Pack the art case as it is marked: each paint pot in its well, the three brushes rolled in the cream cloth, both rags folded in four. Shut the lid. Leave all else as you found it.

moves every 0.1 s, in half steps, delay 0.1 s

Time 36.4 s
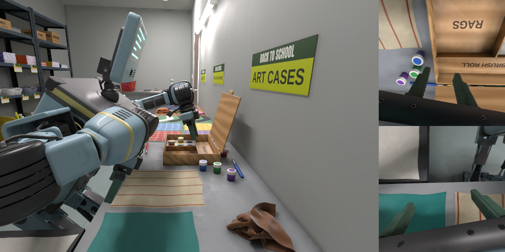C513 R443580379456589488474500597110e437536314 L510569469528596495519500598046e479526548

L529522430
L526530439e518506442
L522542454
L519550469
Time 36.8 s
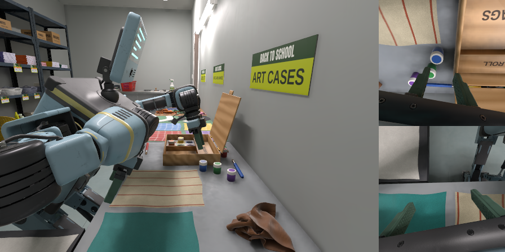C513 R443580379456589488474500597110e437536314 L516575454528596495519500598046e485528533

L513546481
L507530490
L503514497499500499500
hold
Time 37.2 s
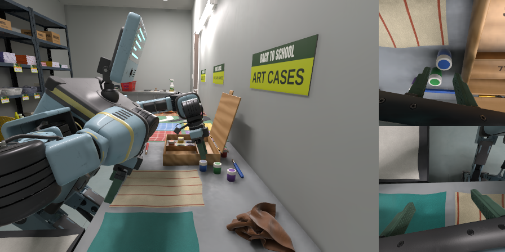C513 R443580379456589488474500597110e437536314 L519583450529596495519500598046e487533529

hold
hold
L500506500
L499512501
L499522501
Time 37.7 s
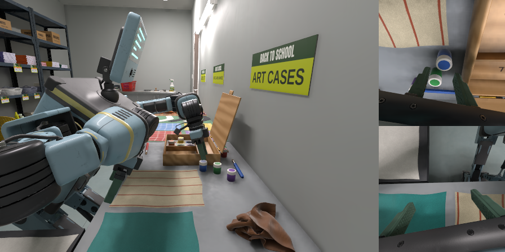C513 R443580379456589488474500597110e437536314 L519584450529596494519500598046e487533529

L499528501
L499532501
L499532501
L500524500
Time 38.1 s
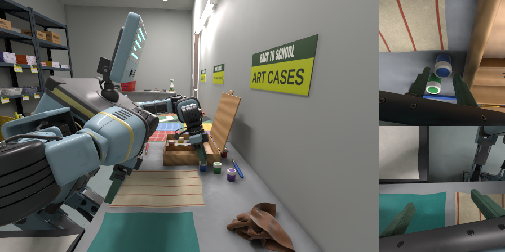C513 R443580379456589488474500597110e437536314 L518590451529596494519500598046e487537529

L500516500
hold
hold
hold
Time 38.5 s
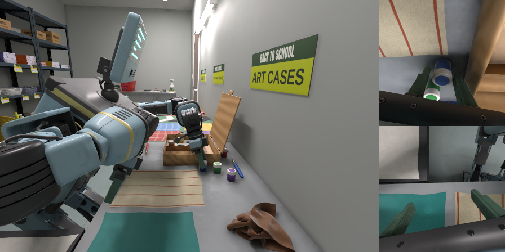C513 R443580379456589488474500597110e437536314 L518594451529596494519500598046e488539530

L500500500500502500497
hold
L500500500500500500497
L500500500500500500497
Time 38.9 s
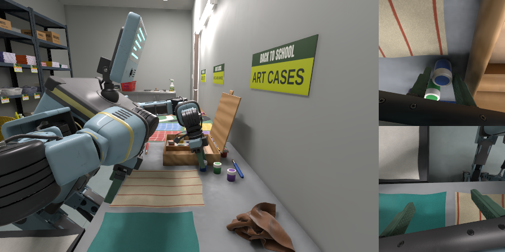C513 R443580379456589488474500597110e437536314 L518594451529596494520500598041e488539530

L500500500500500500497
L500500500500500500497
L500500500500500500497
L500500500500500500497
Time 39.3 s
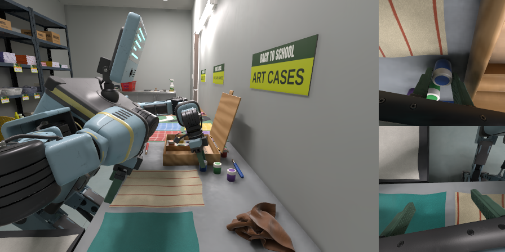C513 R443580379456589488474500597110e437536314 L518594451529596494520500598035e488539530

L500500500500500500497
hold
L500500500500500500497
L500500500500500500497
L500500500500500500497
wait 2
L500484500e499484499
L500466500
L500444500
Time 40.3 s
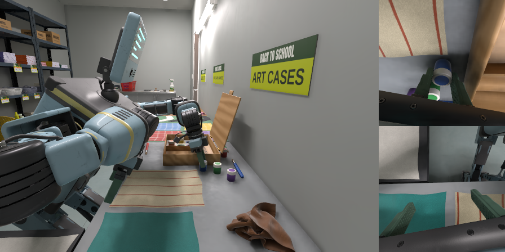C513 R443580379456589488474500597110e437536314 L518592451529596494520500598034e487538530

L500428503
L497426509501498499500
L495438520
L493460544500496500500e486478540
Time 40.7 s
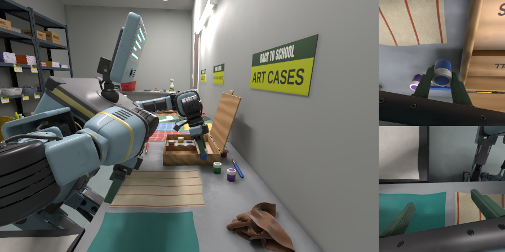C513 R443580379456589488474500597110e437536314 L518578452529595494519500598034e486531530

L491484567500494500500e481486562
L487494579500492500500
L487498582500492500500
L487500582501492501500
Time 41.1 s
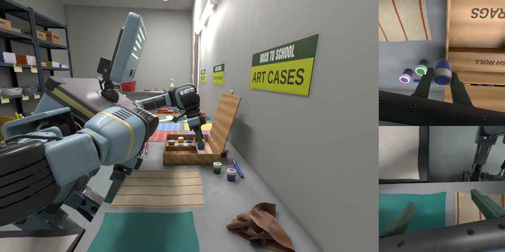C513 R443580379456589488474500597110e437536314 L516573465530595496515500599034e482528542

L487500582501494501500
L487500582500494500500
L485500584500492500500e457504570
L485500584501492501500e453502568
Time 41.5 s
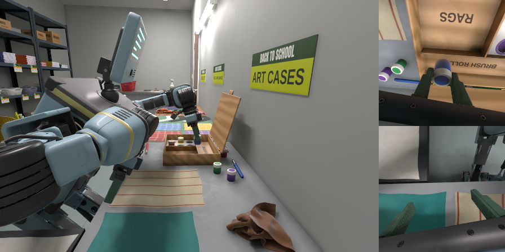C513 R443580379456589488474500597110e437536314 L513573483530595497510500600034e475530558

L487498582500492503500
L487498582500492500500
L485500581500494500500
L487498582500494500500
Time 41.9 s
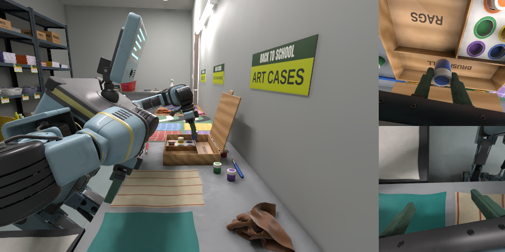C513 R443580379456589488474500597110e437536314 L510572502530595499504500600034e464532572

L487498582500492500500
L487500582500492500500e436510549
L487500579501494501500
L488504575501494501500
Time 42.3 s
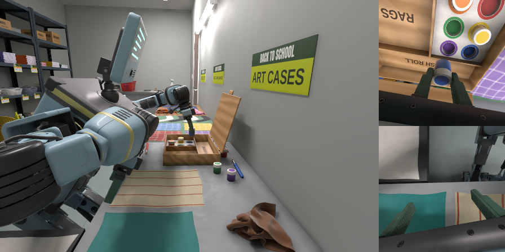C513 R443580379456589488474500597110e437536314 L506572520530595500499500600034e451535584

L488516567500494500500
L493538544500496500500
L497556523
L499552507
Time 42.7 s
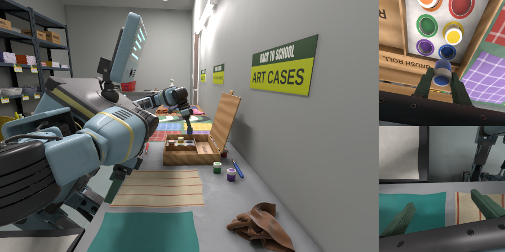C513 R443580379456589488474500597110e437536314 L504576534530595501495500600034e439540591

L499538501
L500520500
hold
hold
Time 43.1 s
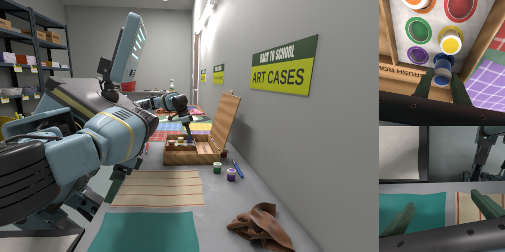C513 R443580379456589488474500597110e437536314 L504585535530596502495500600034e438542592

hold
L500502500
L500506500
L501508501
L501510501
L501510501
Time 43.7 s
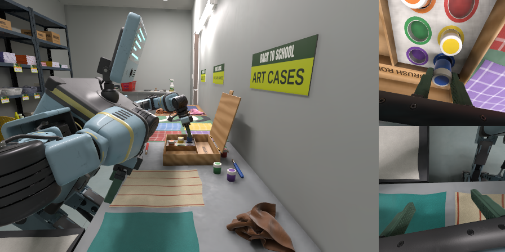C513 R443580379456589488474500597110e437536314 L504586535530596502495500600034e438543592

L501510501
L501510501
L500510500
L500510500
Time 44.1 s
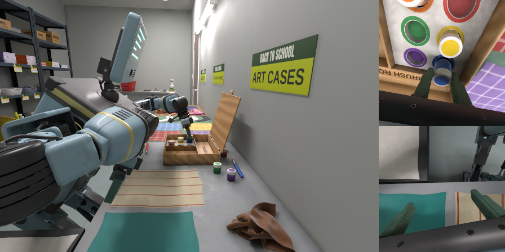C513 R443580379456589488474500597110e437536314 L504589535529596502495500600034e438543592

L500508500
L500508500
L500508500
L500508500
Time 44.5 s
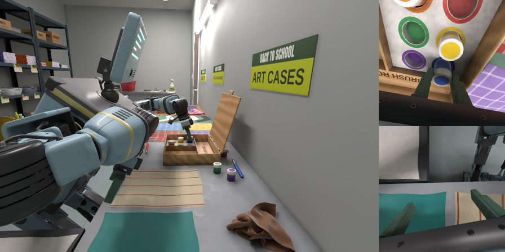C513 R443580379456589488474500597110e437536314 L504591535529596502495500600034e437544592

L500508500
L500508500
L500506500
L500500500
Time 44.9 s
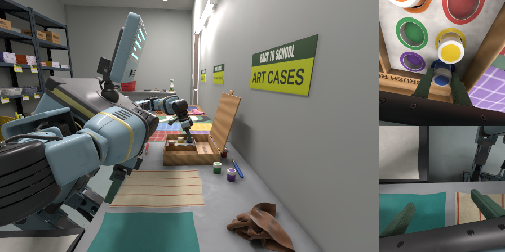C513 R443580379456589488474500597110e437536314 L504592535530595502495500600034e437545592

hold
L500500500
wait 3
L500500500500500500513
hold
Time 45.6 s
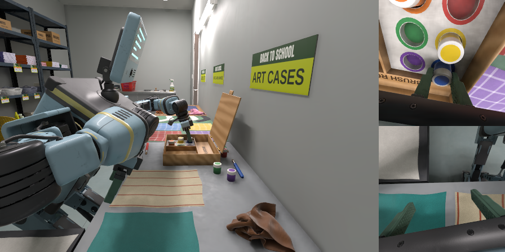C513 R443580379456589488474500597110e437536314 L504592535530596502495500600034e437545592

hold
hold
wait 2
L500484500
L500464500
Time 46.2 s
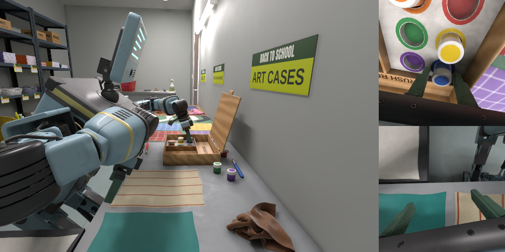C513 R443580379456589488474500597110e437536314 L504592535530596502495500600047e437545592

L499442499
L501432493
L508442474500502500500
L515462453500504500500
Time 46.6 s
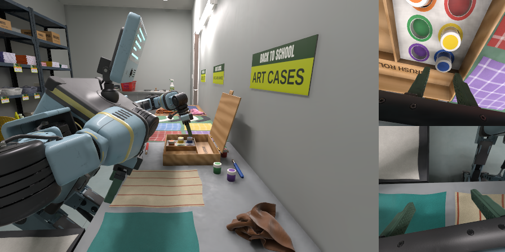C513 R443580379456589488474500597110e437536314 L504581535530595502495500600047e439542591

L522480435500506500500
L525494421500508500500e565482460
L526500416500508500500e569478450
L526500416500508500500
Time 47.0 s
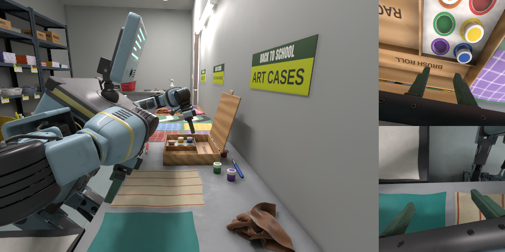C513 R443580379456589488474500597110e437536314 L509575521530596500499500600047e451538584

L526500416500508500500
L526500416500510500500
L526500416499510499500
L526500416499508499500
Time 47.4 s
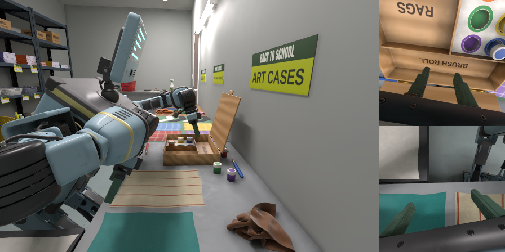C513 R443580379456589488474500597110e437536314 L515575503529596499506500600047e466535572

L526500416500508500500e547486432
L527500418500508500500
L526498416499510499500
L526500416499510499500
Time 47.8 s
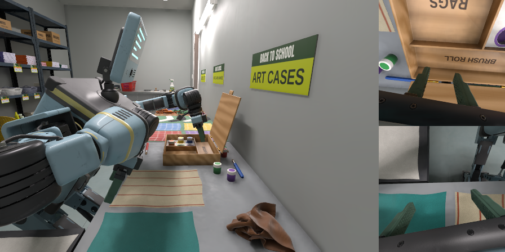C513 R443580379456589488474500597110e437536314 L521575484529596497512500599047e477533557

L526500416500508500500
L526500416500508500500e529494422
L526500416499508499500e523492422
L526504419499508499500e519496423
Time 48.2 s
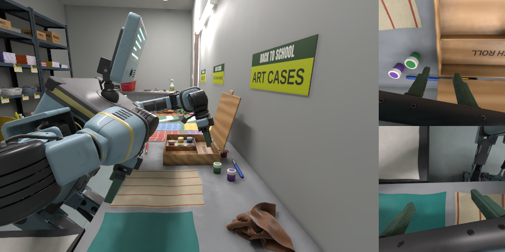C513 R443580379456589488474500597110e437536314 L527575465529596495519500598047e484533540

L523518428500506500500
L521532439500504500500
L516536457499502499500
L512530476
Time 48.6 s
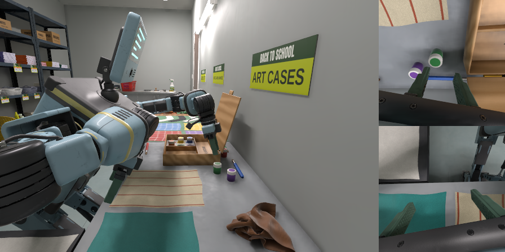C513 R443580379456589488474500597110e437536314 L532579449528596493523500597047e488534524

L507518490
hold
hold
hold
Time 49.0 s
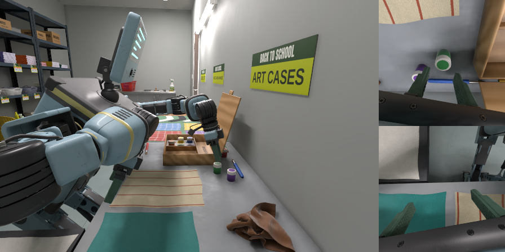C513 R443580379456589488474500597110e437536314 L534583446529596493523500597047e488537521

L500504500
L500512500
L499522499500502500500
L497530500
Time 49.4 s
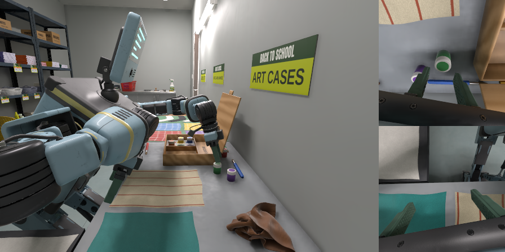C513 R443580379456589488474500597110e437536314 L533585446529595493524500597047e489537521

L500532500
L500530500
L499524499
L500516500
